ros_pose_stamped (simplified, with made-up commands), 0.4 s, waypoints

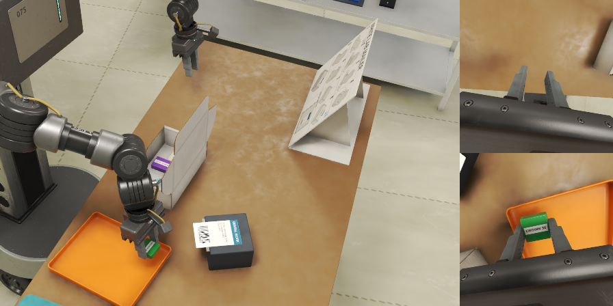R 673 -340 888, 13 -1 -99, -6 -100 0, 39. L 479 241 971, 17 0 -98, 0 -100 0, 30. Base. Camera 1129 -1028 2067, -25 65 -71, 90 43 7
right_pose: {position: {x: 0.6727, y: -0.3400, z: 0.8877}, orientation: {x: 0.997, y: -0.030, z: 0.065, w: 0.004}}
right_gripper: {position: 0.0394}
left_pose: {position: {x: 0.4790, y: 0.2408, z: 0.9712}, orientation: {x: 0.996, y: -0.002, z: 0.087, w: 0.002}}
left_gripper: {position: 0.0301}
base: {forward: 0.0000, left: 0.0000, turn_left: 0.000}

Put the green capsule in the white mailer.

right_pose: {position: {x: 0.5406, y: -0.2677, z: 0.9336}, orientation: {x: 0.998, y: 0.017, z: 0.063, w: -0.004}}
right_gripper: {position: 0.0356}
left_pose: {position: {x: 0.4790, y: 0.2409, z: 0.9711}, orientation: {x: 0.996, y: -0.002, z: 0.087, w: 0.002}}
